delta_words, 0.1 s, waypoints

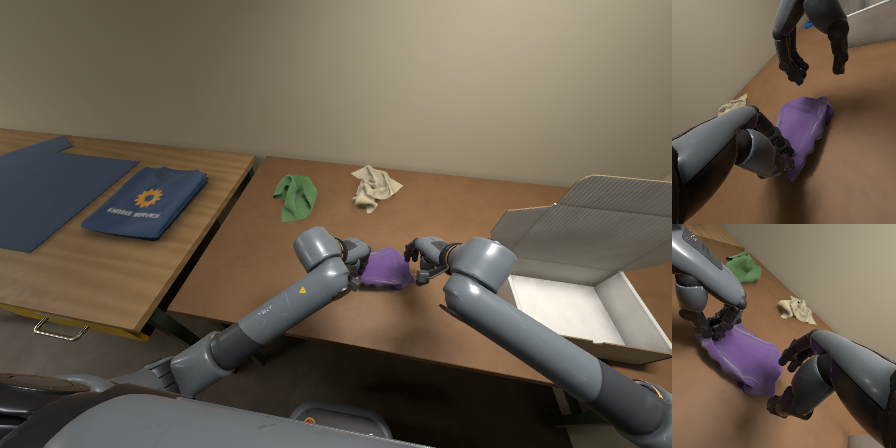R 198 529 314, -7 100 1, -10 -1 100, 49, tips 17 14 124, 27 80 125, 6 80 125, -16 80 121. L 56 567 330, 7 100 -3, -64 2 -77, 0, tips 16 -38 124, 24 -52 125, 6 -53 125, -13 -48 121. Base. Head 9 49. Camera 624, 0 75 66, 100 0 0

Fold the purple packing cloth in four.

R right 0 tipaway 1 open 1t500500500i500500500m500500500r500499500 L left 17 up 21 away 1 tipnear 1 ccw 1 tipright 2 open 1t504467485i498520490m500509495r500500500 E503500
